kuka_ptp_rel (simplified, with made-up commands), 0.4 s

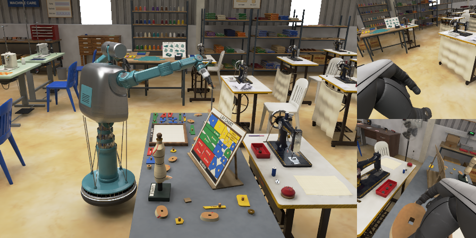R joints 133 54 -123 57 62 -100 132, 537 -655 324, 35 -31 -88, -66 -75 1, 57, tips 15 -4 125, 15 91 126, 6 45 63. L joints 61 71 -14 139 64 -102 103, 455 320 329, 42 -38 -82, -70 -71 -4, 18, tips 15 -24 124, 15 -70 125, 7 -43 74. Torso joints 257. Base. Camera -1138 -2192 854, 62 71 -33, 75 -66 1

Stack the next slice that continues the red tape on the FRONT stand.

R: PTP_REL {A1 -1.39, A2 -0.06, A3 0.25, A4 -0.32, A5 0.03, A6 0.87, A7 0.65}
R: GRIP(41.1)
L: PTP_REL {A1 -0.01, A2 -0.03, A3 -0.04, A4 -0.06, A5 -0.05, A6 0.02, A7 -0.04}
